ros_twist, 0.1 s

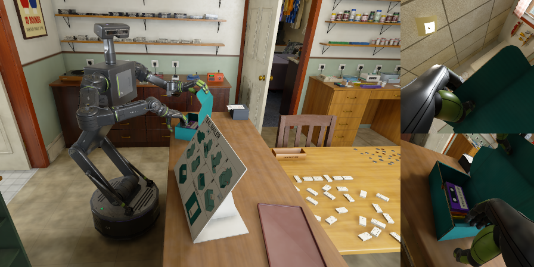R 484 -134 963, 14 18 -97, 57 79 23, 52, tips 15 13 124, 21 80 125, 4 80 126, -12 81 122, -27 83 109. L 597 30 1125, 88 -2 -47, -46 14 -88, 0, tips 16 -40 123, 21 -54 124, 5 -52 124, -13 -51 122, -28 -55 109. Base. Camera 927 -1284 1538, -23 87 -44, 96 27 3

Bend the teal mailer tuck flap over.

right_twist: {linear: {x: 0.000, y: 0.000, z: 0.000}, angular: {x: 0.00, y: 0.00, z: 0.00}}
right_gripper: {position: 0.052}
right_thumb: {thumb_x: 0.000, thumb_y: 0.000, thumb_z: 0.000}
right_index: {index_x: 0.000, index_y: 0.000, index_z: 0.000}
right_middle: {middle_x: 0.000, middle_y: 0.000, middle_z: 0.000}
right_ring: {ring_x: 0.000, ring_y: 0.000, ring_z: 0.000}
right_little: {little_x: 0.000, little_y: 0.000, little_z: 0.000}
left_twist: {linear: {x: -0.019, y: 0.002, z: -0.025}, angular: {x: 0.05, y: -0.68, z: 0.00}}
left_gripper: {position: 0.000}
left_thumb: {thumb_x: 0.000, thumb_y: 0.000, thumb_z: 0.000}
left_index: {index_x: 0.000, index_y: 0.000, index_z: 0.000}
left_middle: {middle_x: 0.000, middle_y: 0.000, middle_z: 0.000}
left_ring: {ring_x: 0.000, ring_y: 0.000, ring_z: 0.000}
left_little: {little_x: 0.000, little_y: 0.000, little_z: 0.000}
cmd_vel: {linear: {x: 0.000, y: 0.000}, angular: {z: 0.00}}
